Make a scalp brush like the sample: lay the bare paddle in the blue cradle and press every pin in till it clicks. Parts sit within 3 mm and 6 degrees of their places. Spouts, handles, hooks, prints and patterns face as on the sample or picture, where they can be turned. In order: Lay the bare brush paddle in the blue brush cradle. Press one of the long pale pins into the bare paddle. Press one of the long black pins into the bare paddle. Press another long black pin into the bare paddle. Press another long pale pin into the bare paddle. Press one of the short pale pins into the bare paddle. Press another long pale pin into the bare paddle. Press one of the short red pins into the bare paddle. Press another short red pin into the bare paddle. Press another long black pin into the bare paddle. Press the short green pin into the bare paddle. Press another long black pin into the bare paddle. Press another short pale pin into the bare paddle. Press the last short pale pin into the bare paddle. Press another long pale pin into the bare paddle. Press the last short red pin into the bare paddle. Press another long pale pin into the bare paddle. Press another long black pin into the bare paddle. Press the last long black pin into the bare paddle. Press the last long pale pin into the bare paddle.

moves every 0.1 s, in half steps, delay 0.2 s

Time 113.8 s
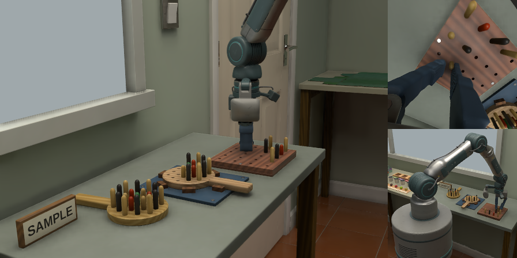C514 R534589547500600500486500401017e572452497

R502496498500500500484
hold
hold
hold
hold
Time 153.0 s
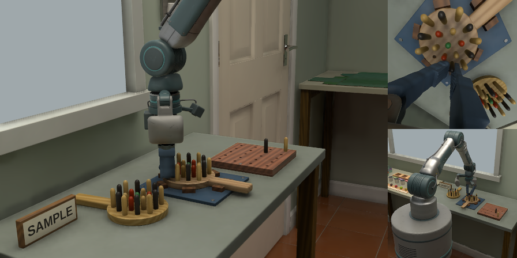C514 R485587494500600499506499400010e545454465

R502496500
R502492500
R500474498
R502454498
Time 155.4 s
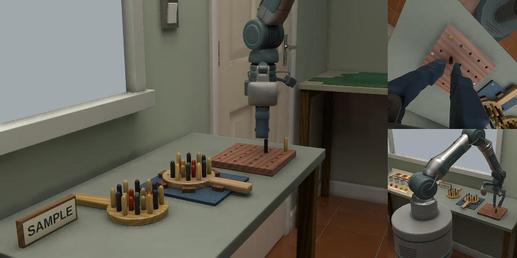C514 R544579542500600500486500401017e578439493

hold
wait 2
R499496496
hold
hold
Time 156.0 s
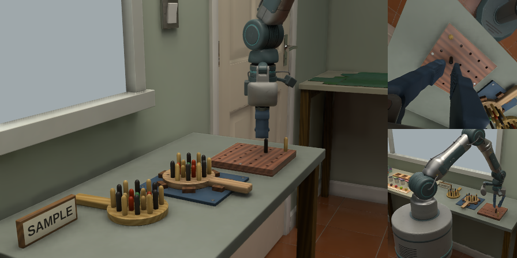C514 R543579541500600500486500401017e578439493

hold
R502514498
R502532498
R502544498
R500540498
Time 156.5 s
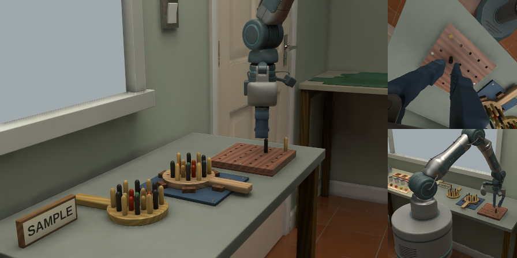C514 R543580541500600500486500401017e577441494

R500526500500500502500
R502512502
hold
hold
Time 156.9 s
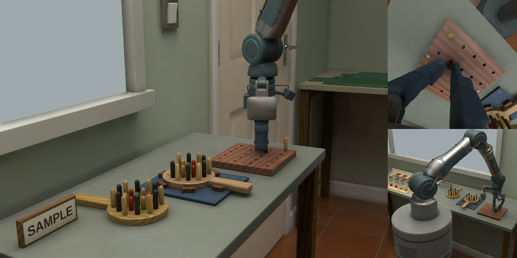C514 R543588542500600500486500401017e576446496

hold
R502498498500500500484
hold
hold
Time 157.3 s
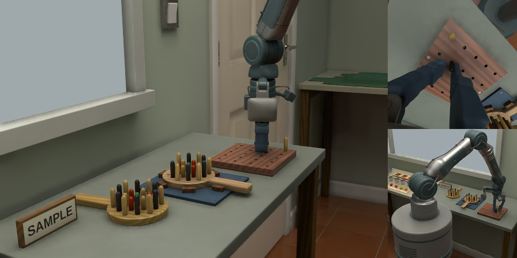C514 R543588542500600500486500401017e576446497

hold
R501480496
R501450496
R497428496
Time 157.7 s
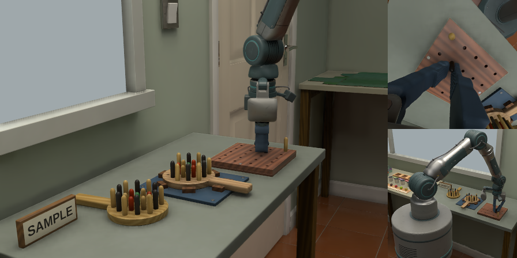C514 R543588542500600500486500401009e576445496

R493424493500498500500
R475440481
R449458465500494500500
R426478447500492500500
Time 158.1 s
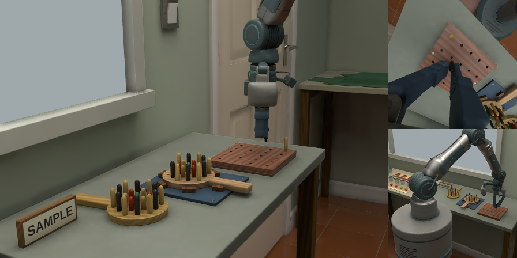C514 R542575541500600500486500401009e578437491

R412488440500490500500
R409496437500492500500
R408498436500492500500
R407498435500490502500
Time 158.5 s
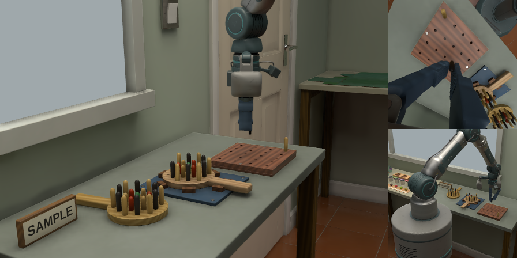C514 R527571532500600500492500400009e570437484

R406496436498490502500
R407496436498490502500
R408498436498490502500
R409498437500490502500
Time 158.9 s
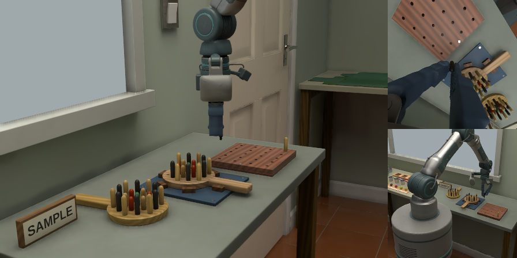C514 R506571518500600499499499400009e560440476

R415498439500492500500
R427500450500494500500
R451508464500496502500
R473522481500496502500
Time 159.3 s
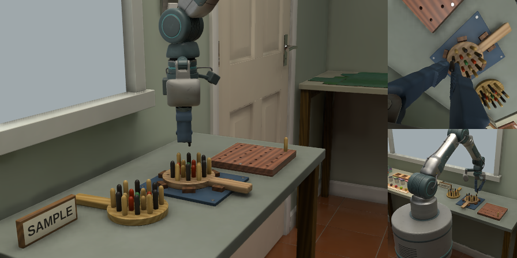C514 R489572506501600500505500400009e552446469

R490540491
R500548498
R504546500
R504530500
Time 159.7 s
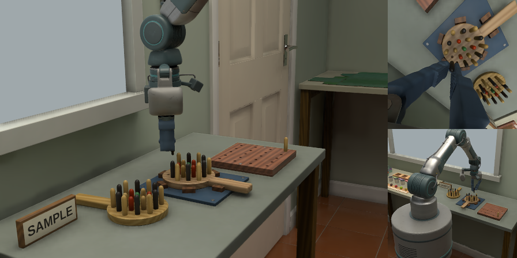C514 R485578504501600499506499400009e548452469

hold
hold
hold
hold
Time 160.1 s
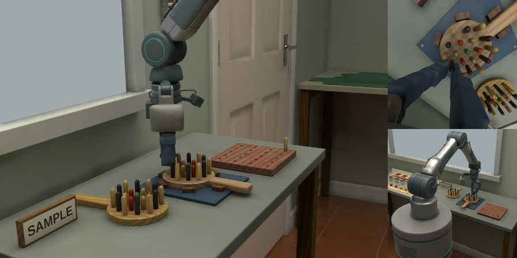C514 R485583504500600499506499400009e547454470

R500500500
R500502500
R500504500
R502504498
R502506498
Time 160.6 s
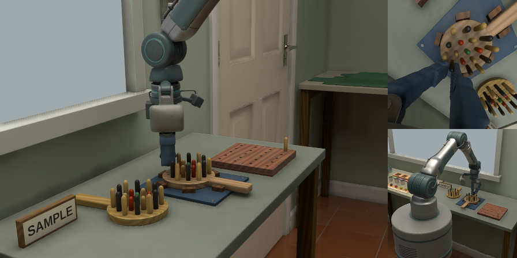C514 R485584504500600499506499400009e547455470

R502508498
R502510498
R502514498
R502518500
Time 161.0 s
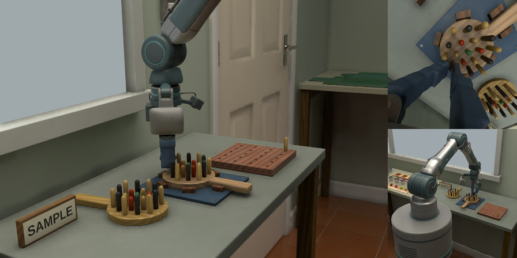C514 R485585504500600499506499400009e546456470

R502516500
R502512500
hold
hold
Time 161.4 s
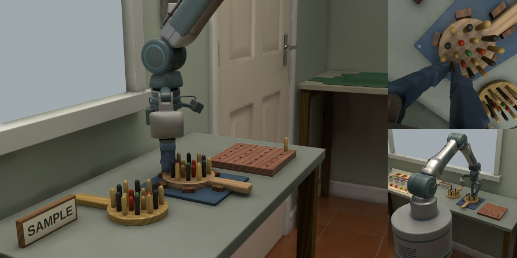C514 R485587504500600500506499400009e546457470

R502504498
R502500498500500502510
R502498498500500502508
hold
R502498498500500500500
